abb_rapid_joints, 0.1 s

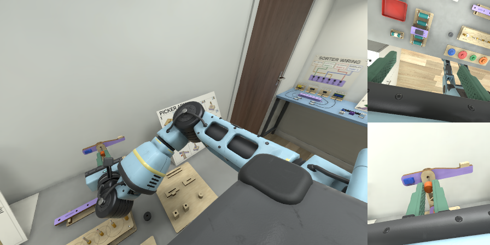R joints 102 7 -121 100 -4 -96 -59, 571 -10 192, 100 -3 0, -3 -100 0, 14. L joints 5 128 25 102 130 -93 24, 373 400 418, 0 0 -100, 0 -100 0, 110. Torso joints 493. Base. Head -37 35. Camera 117 -53 578, 66 -49 -57, -60 -80 0
T_ROB_R: MoveAbsJ [101.9,7.1,-121.5,99.9,-4.0,-95.8,-58.9], vmax, fine, tool0;
T_ROB_R: g_MoveTo 14.4;
T_ROB_L: MoveAbsJ [4.9,128.4,24.5,101.6,129.8,-93.2,24.2], vmax, fine, tool0;
T_ROB_L: g_MoveTo 110.0;
Set_torso [493.0];
Set_base [0.0,0.0,0.0];
Set_head [-36.7,34.9];

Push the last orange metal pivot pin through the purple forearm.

T_ROB_R: MoveAbsJ [101.9,6.7,-121.1,98.7,-3.6,-95.3,-59.2], vmax, fine, tool0;
T_ROB_R: g_MoveTo 0.0;
